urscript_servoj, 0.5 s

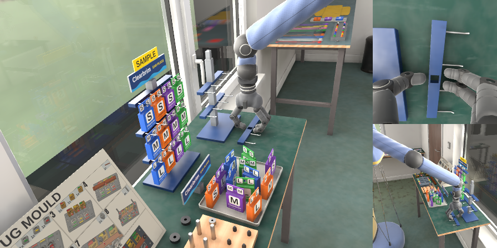R joints 72 42 -111 63 -56 3 -72, 818 -482 6, -3 1 -100, -99 -13 3, 36, tips 0 -30 159, 15 28 160, -15 28 160. Torso joints 917. Base. Camera 325 494 692, 57 -65 -50, -80 -59 -13
servoj([1.2598, 0.7253, -1.9368, 1.1056, -0.9795, 0.0461, -1.2619])
rq_move(195)
set_thumb([0.000, -0.030, 0.159])
set_index([0.015, 0.028, 0.160])
set_middle([-0.015, 0.028, 0.160])
set_torso([0.917])
set_base([0.000, 0.000, 0.0000])

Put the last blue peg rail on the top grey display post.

servoj([1.2545, 0.7221, -1.9371, 1.0985, -0.9741, 0.0464, -1.2645])
set_base([0.000, 0.000, 0.0002])
